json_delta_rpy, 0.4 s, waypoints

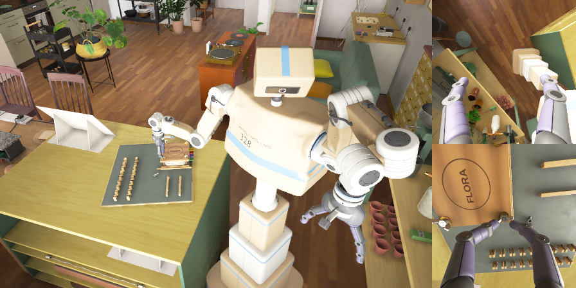R 160 -644 115, 0 1 -100, 74 67 0, 18, tips 0 -17 146, 0 17 146. L 339 424 615, 0 0 -100, 0 -100 0, 126, tips 0 75 146, 0 -74 147. Base. Camera 816 540 1241, -53 -57 -63, -73 68 -1

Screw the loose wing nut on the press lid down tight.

{"right": {"position": {"x": 0.1, "y": -0.3, "z": -3.8}, "rotation": {"roll": -0.1, "pitch": -0.3, "yaw": 57.6}, "thumb": {"thumb_x": 0.0, "thumb_y": -0.2, "thumb_z": 0.1}, "index": {"index_x": 0.0, "index_y": 0.1, "index_z": -0.1}}, "left": {"position": {"x": -0.2, "y": 0.0, "z": 0.1}}}
